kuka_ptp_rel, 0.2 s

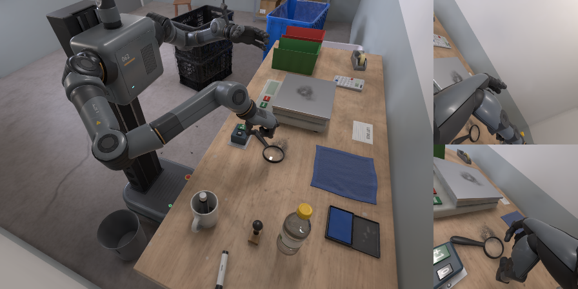R joints 57 47 -51 105 55 -68 41, 634 -50 124, -3 8 -100, 91 42 1, 20, tips 17 21 107, 26 71 109, 6 44 75, -13 40 66. L joints -13 55 20 130 -95 23 -97, 494 202 341, 42 -89 15, -90 -41 12, 96, tips 17 13 122, 29 -106 124, 6 -107 125, -18 -107 121. Torso joints 656. Camera 746 -636 696, -30 61 -73, 91 41 -3

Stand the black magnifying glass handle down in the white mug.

R: PTP_REL {A1 0.16, A2 -5.82, A3 -3.94, A4 -4.90, A5 -4.95, A6 2.64, A7 0.69}
R: GRIP(20.2)
